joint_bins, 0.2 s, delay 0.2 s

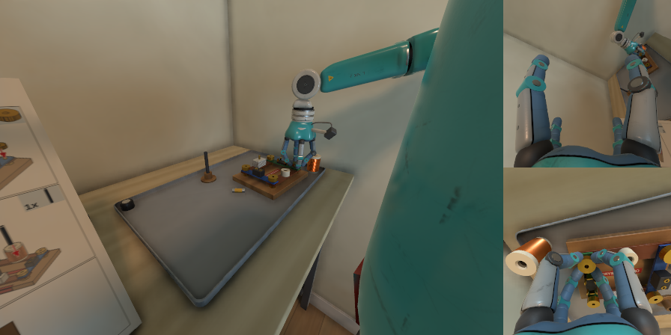R joints -4 91 -9 110 -94 76 167, 323 -531 56, 1 -1 -100, 84 54 0, 20, tips 0 -17 123, 17 0 122, 0 17 122, -17 0 122. L joints 62 39 -28 139 -121 51 -73, 338 -20 424, 28 -96 -7, -92 -25 -29, 126, tips 0 73 123, 73 0 123, 0 -73 123, -73 0 123. Torso joints 424. Base. Head -51 24. Camera 134 -72 251, 57 -71 -41, -78 -62 0

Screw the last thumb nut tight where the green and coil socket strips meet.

128 128 128 128 128 128 128 58 128 125 129 131 128 129 128 131 129 125 128 129 128 128 128 128 128 128 128 255 128 128 128 128 128 128 128 128 128 128 128 128 128 128 128 128 128 128
